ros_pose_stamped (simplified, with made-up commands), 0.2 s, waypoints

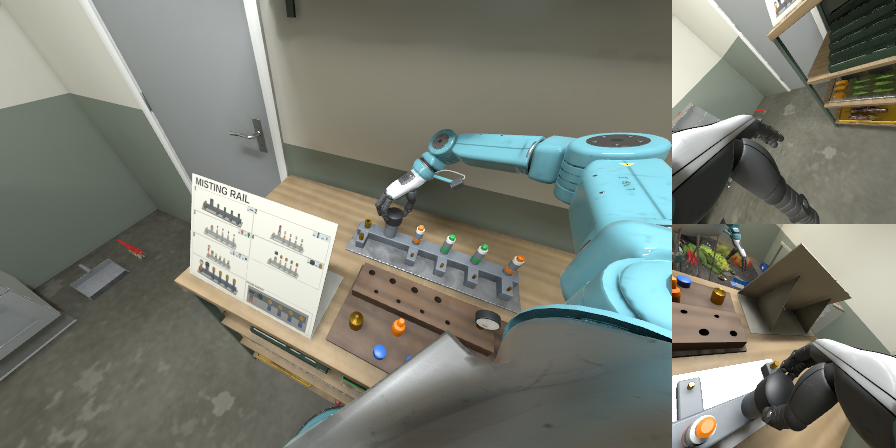R 454 -437 979, -1 -1 -100, 35 94 -1, 45, tips 15 16 124, 24 75 126, 6 76 125. L 150 400 754, 0 0 -100, -100 0 0, 96, tips 15 12 123, 21 -106 124, 4 -106 125. Base. Head -30 46. Camera 115 -40 1437, 61 -35 -71, -50 -87 0
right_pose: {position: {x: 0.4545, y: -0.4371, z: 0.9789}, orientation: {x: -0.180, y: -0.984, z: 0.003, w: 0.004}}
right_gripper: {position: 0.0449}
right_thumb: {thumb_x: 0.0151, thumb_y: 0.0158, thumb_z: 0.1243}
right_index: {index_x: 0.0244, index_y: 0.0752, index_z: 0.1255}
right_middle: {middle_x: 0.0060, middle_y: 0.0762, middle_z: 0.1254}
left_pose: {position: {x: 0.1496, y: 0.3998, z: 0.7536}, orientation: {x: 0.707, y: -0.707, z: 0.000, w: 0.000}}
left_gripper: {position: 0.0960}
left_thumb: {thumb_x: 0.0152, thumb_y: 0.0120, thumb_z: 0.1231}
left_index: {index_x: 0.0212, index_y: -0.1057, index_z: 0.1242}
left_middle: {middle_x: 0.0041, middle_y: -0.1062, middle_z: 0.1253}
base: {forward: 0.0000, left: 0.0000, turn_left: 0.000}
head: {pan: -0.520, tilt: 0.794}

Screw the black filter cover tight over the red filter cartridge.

right_pose: {position: {x: 0.4552, y: -0.4377, z: 0.9793}, orientation: {x: -0.503, y: -0.864, z: 0.001, w: 0.003}}
right_gripper: {position: 0.0308}
right_thumb: {thumb_x: 0.0172, thumb_y: 0.0449, thumb_z: 0.1173}
right_index: {index_x: 0.0223, index_y: 0.0592, index_z: 0.1225}
right_middle: {middle_x: 0.0056, middle_y: 0.0589, middle_z: 0.1204}
left_pose: {position: {x: 0.1493, y: 0.3996, z: 0.7537}, orientation: {x: 0.707, y: -0.707, z: 0.000, w: 0.000}}
